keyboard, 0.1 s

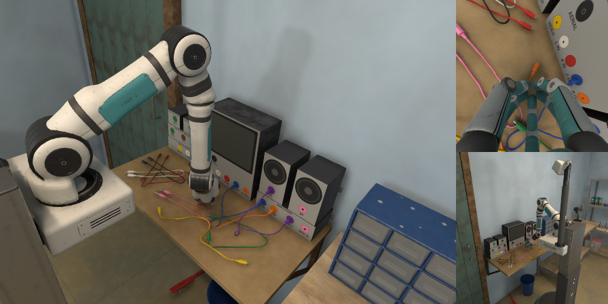R -28 789 893, 7 78 62, 93 17 -32, 15, tips 0 -16 147, 15 -5 147, 9 12 147, -9 12 146, -15 -5 147. Base. Camera 853, 4 55 83, 100 -7 0

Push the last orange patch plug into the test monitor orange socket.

> d1 f2 i1 q1 j1
